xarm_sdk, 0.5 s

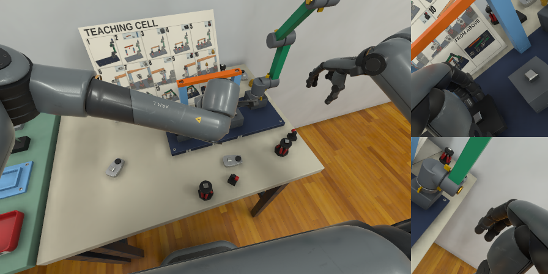R 499 -458 131, 0 0 -100, 100 9 0, 64, tips 17 6 124, 27 87 125, 6 87 125, -13 40 66. L 513 -108 53, -1 2 -100, -99 -11 1, 47, tips 17 -13 123, 26 -77 124, 6 -77 124, -14 -43 56. Base. Head -11 54. Camera 122 -15 522, 57 -12 -81, -20 -98 0
right.set_servo_cartesian([499.5, -458.1, 131.2, -180.0, -0.3, 95.0])
right.set_gripper_position(568)
right.move_thumb(17.0, 6.4, 123.7)
right.move_index(27.2, 87.1, 124.8)
right.move_middle(5.6, 86.9, 124.8)
right.move_ring(-13.1, 40.2, 66.5)
left.set_servo_cartesian([513.2, -108.3, 52.7, 179.5, 1.1, -83.6])
left.set_gripper_position(420)
left.move_thumb(16.7, -13.2, 123.4)
left.move_index(26.3, -77.1, 124.3)
left.move_middle(5.6, -77.2, 124.2)
left.move_ring(-13.6, -43.2, 56.0)
base.move(0.0, 0.0, 0.0)
head.move(-11.4, 54.3)

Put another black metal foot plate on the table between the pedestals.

right.set_servo_cartesian([499.3, -457.9, 131.4, -180.0, -0.3, 95.0])
right.set_gripper_position(566)
right.move_thumb(17.0, 6.6, 123.7)
right.move_index(27.3, 86.6, 124.9)
right.move_middle(5.6, 86.9, 124.3)
right.move_ring(-13.3, 40.8, 66.2)
left.set_servo_cartesian([514.2, -109.9, 37.7, 179.6, 1.0, -83.6])
left.set_gripper_position(290)
left.move_thumb(21.2, -52.4, 112.3)
left.move_index(24.4, -55.9, 119.4)
left.move_middle(5.6, -56.9, 118.0)
left.move_ring(-13.4, -42.7, 56.4)
